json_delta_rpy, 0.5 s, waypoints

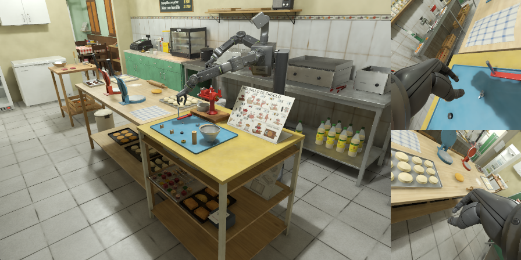R 568 -117 234, 0 1 -100, 99 17 0, 5, tips 13 27 105, 13 52 105, 6 37 62, -8 34 55, -18 33 50. L 510 632 162, 0 0 -100, -93 -37 0, 11, tips 12 -23 104, 13 -56 105, 6 -37 62, -8 -34 55, -18 -33 50. Base. Camera -241 2221 765, 34 -84 -42, -93 -37 -3

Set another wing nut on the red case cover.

{"right": {"position": {"x": 0.4, "y": 0.1, "z": -0.2}, "thumb": {"thumb_x": 0.0, "thumb_y": -0.1, "thumb_z": 0.0}, "index": {"index_x": -0.1, "index_y": 0.2, "index_z": 0.0}, "middle": {"middle_x": 0.0, "middle_y": 0.0, "middle_z": 0.1}, "ring": {"ring_x": 0.0, "ring_y": 0.0, "ring_z": 0.6}, "little": {"little_x": 0.4, "little_y": 0.1, "little_z": -0.5}}, "left": {"position": {"x": 0.9, "y": -2.3, "z": -83.6}, "rotation": {"roll": 0.0, "pitch": -0.3, "yaw": 0.0}, "grip": 0.17, "thumb": {"thumb_x": 0.1, "thumb_y": 1.8, "thumb_z": 0.0}, "index": {"index_x": -0.4, "index_y": -1.9, "index_z": 0.0}, "middle": {"middle_x": 0.0, "middle_y": 0.1, "middle_z": 0.0}, "ring": {"ring_x": 0.0, "ring_y": 0.0, "ring_z": 0.1}, "little": {"little_x": 0.4, "little_y": 0.0, "little_z": -0.7}}}
